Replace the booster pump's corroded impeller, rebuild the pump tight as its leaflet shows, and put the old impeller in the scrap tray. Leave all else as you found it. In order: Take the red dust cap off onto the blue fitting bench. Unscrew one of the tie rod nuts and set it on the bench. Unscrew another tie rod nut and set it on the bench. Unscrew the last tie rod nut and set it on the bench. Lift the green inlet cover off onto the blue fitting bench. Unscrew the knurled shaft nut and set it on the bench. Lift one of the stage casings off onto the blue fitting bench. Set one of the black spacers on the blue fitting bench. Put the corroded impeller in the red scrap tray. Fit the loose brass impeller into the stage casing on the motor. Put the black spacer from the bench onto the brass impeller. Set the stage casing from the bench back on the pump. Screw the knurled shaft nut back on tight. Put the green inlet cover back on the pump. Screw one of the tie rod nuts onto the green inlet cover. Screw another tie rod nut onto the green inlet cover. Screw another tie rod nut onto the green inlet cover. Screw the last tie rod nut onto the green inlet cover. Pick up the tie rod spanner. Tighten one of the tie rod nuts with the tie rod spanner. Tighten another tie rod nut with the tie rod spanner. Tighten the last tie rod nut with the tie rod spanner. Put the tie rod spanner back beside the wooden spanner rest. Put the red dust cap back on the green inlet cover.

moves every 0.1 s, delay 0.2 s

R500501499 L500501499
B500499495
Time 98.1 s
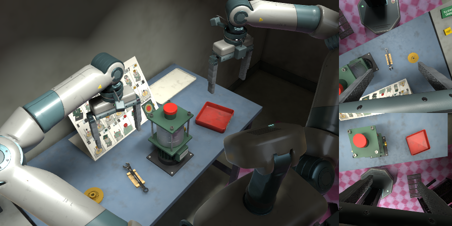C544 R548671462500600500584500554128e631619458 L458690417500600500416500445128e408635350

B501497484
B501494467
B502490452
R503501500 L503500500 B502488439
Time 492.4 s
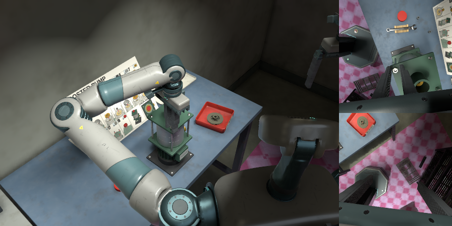C544 R635671464500600501599500515128e701630416 L500709445500600501437500578025e425666416

L500490498500495500500
L497479499500487500500e501483496
L484467499500469500500e494475485
L468464499500452500500e485471471
L450476499500439500500e472474453
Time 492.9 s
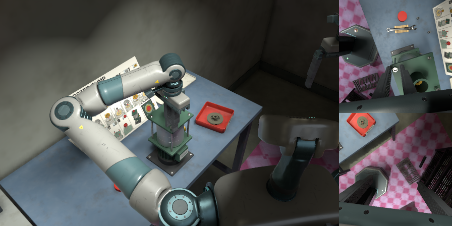C544 R635671464500600501599500515128e701630416 L500706445500600500432500573025e425663415

L437495499500433499500e466488445
L434520499500430499500e464505445
L437540500500430499500e466520450
L443555499500429500500e470528456
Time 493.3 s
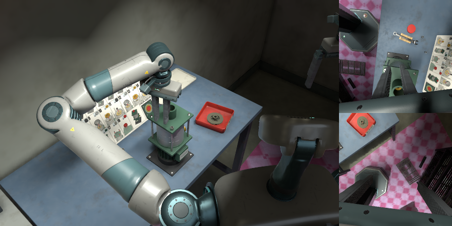C544 R635671464500600501599500515128e701630416 L483700445500600500401500512025e416658400

L448563500500429500500e474530459
L451568499500429500500
L453569499500429500500
L454570499500429500500
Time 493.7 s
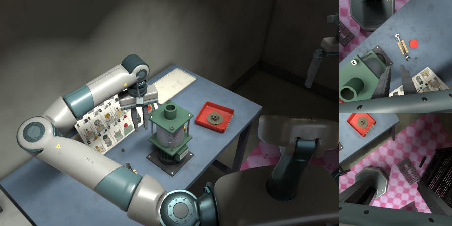C544 R635671464500600501599500515128e701630416 L469715446501600500413501450025e407666387

L454569500500429500500
L454569500501429500500e488525469
L455569499501429500500
L458570499501429501500
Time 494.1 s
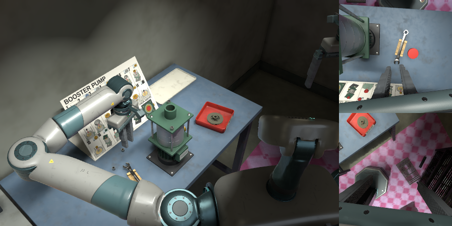C544 R635671464500600501599500515128e701630416 L453738446501600500479500402025e403676378

L463568499500430500500
L473562499500435500500
L483552499500442500500
L492535499501459501500
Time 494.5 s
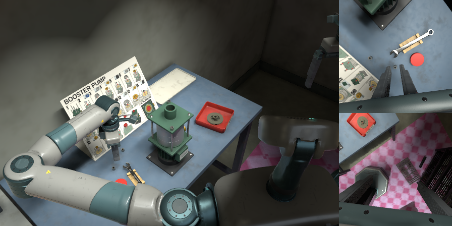C544 R635671464500600501599500515128e701630416 L441759446501600500549499413025e401683372

hold
hold
hold
L500501499500499500500
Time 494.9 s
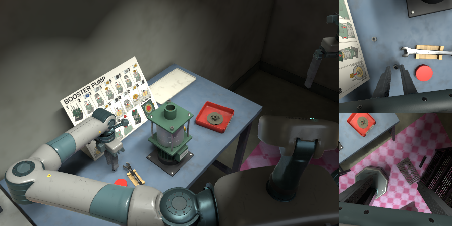C544 R635671464500600501599500515128e701630416 L439767446500600500576500435025e401686371

hold
hold
L501507499500501500500
L501513499500502500500
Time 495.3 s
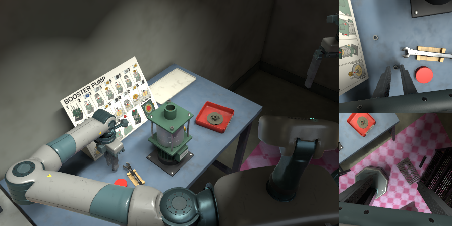C544 R635671464500600501599500515128e701630416 L439767446500600500577500436025e401686371

L501516499
L501514499
L500509499
L500506499
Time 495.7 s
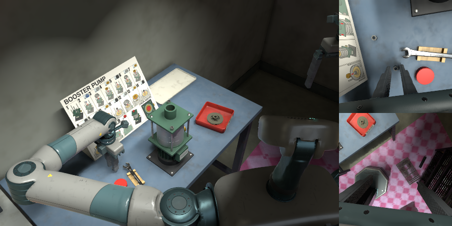C544 R635671464500600501599500515128e701630416 L439770446500600500576500435025e401687372

hold
hold
hold
L501500500500500500476
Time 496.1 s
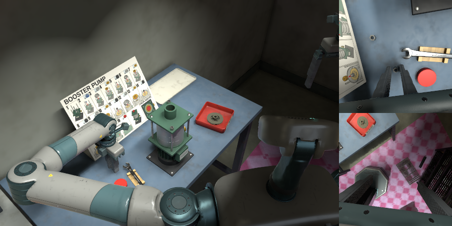C544 R635671464500600501599500515128e701630416 L439772446500600500576500435025e401687372

hold
hold
L500500499
hold
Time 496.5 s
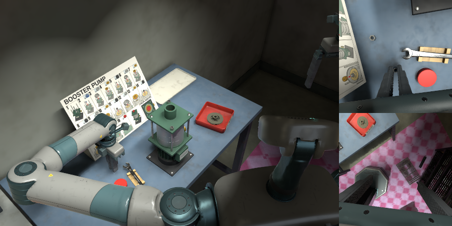C544 R635671464500600501599500515128e701630416 L439772446500600500576500435012e401687372

hold
L501487499501489500500
L503472500501477500500
L510452503500462500500
L517438505500452500500
L524429508499446500500
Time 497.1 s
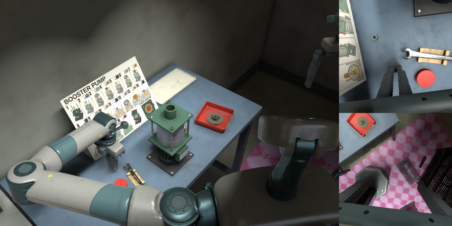C544 R635671464500600501599500515128e701630416 L440766446500600501586500449012e401686371

L529426509500442500500e508474524
L532425510500441499500e509471526
L533425510500440499500e511468528
L533425511500440499500e513467530
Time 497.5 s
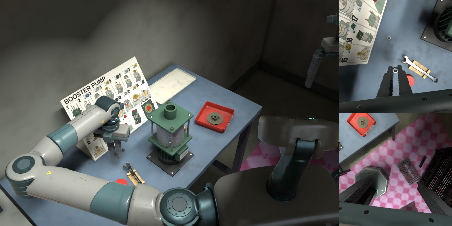C544 R635671464500600501599500515128e701630416 L447747448500600501600500497012e402679377

L533426511499440499500e516464532
L533426511499440500500e519460533
L535426511499440500500
L538428512500440500500
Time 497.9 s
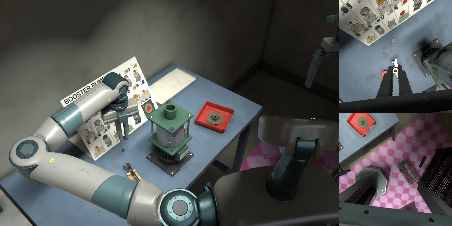C544 R635671464500600501599500515128e701630416 L458722453500600501579499562012e406669386

L542433513500440500500
L549452516500440499500
L553474518500440499500e532466536
L544501515500444499500
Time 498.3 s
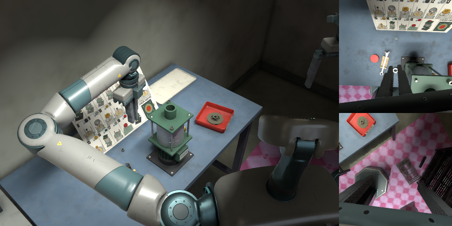C544 R635671464500600501599500515128e701630416 L469701457500600501528500596012e414656396

L530518510500450500500
L515521504500465499500
L506515501
hold
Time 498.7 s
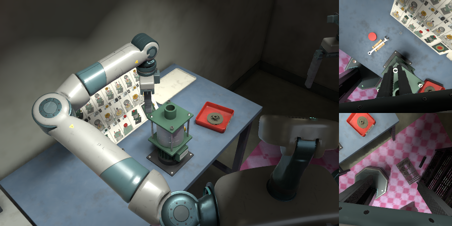C544 R635671464500600501599500515128e701630416 L480702461499600500479500598012e420651404

hold
hold
hold
L500505500
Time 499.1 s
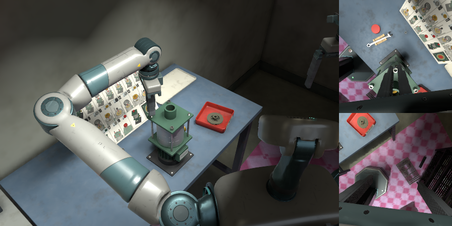C544 R635671464500600501599500515128e701630416 L481704461500600500467500595012e420652404

L500509500
L500512500
L500512500
L500510499
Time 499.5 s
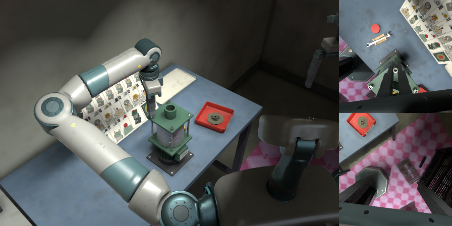C544 R635671464500600501599500515128e701630416 L481706462500600500467500595012e420653404

L500507499
hold
hold
L500503499501524500500
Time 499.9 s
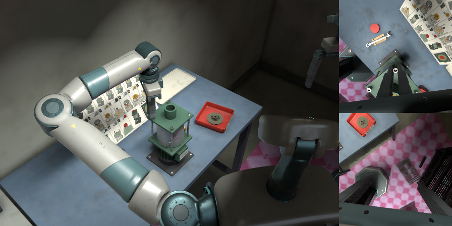C544 R635671464500600501599500515128e701630416 L481708462500600500467500595012e420654404

L500503499501548500500
L500503499501569501500e500509504
L500503499500579501500
L500503499500583501500
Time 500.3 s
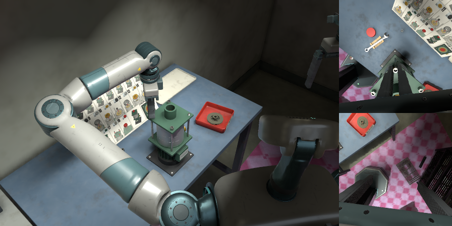C544 R635671464500600501599500515128e701630416 L481708462500600500502500600012e420655405

L500503499500584501500
L500502499500584500500e499512504
L500502499500585500500
L500502500500585500500
